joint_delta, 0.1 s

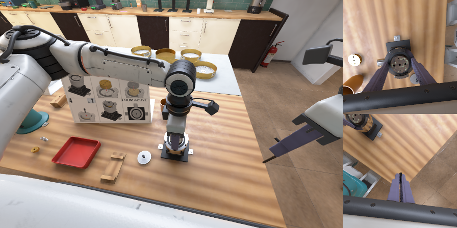R joints 115 62 -88 132 -65 99 -137, 304 -229 243, 0 0 -100, 50 -86 0, 4. L joints 97 20 -97 111 95 -84 1, 360 32 117, -1 1 -100, -100 -1 1, 68. Torso joints 350. Base. Head 10 50. Camera 146 13 515, 63 11 -77, 17 -98 0

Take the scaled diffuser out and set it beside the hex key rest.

R500500500500500500500496 L500500500500500500500460 B500500500 E500499
